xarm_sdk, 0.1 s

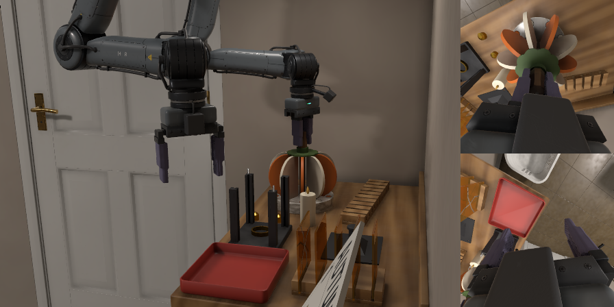R 160 -351 1050, 0 0 -100, -78 -62 0, 94. L 258 229 992, 0 0 -100, 52 85 0, 27. Base. Camera 542 -1247 1310, -31 92 -23, 95 31 -3
right.set_servo_cartesian([160.0, -350.5, 1049.8, 179.9, -0.2, -51.6])
right.set_gripper_position(850)
left.set_servo_cartesian([258.0, 229.5, 992.0, -179.9, 0.2, 148.4])
left.set_gripper_position(243)
base.move(0.0, 0.0, 0.0)

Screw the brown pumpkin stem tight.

right.set_servo_cartesian([160.2, -350.5, 1049.8, 180.0, -0.2, -51.6])
left.set_servo_cartesian([258.0, 229.5, 993.0, -179.9, 0.2, 148.5])
left.set_gripper_position(379)
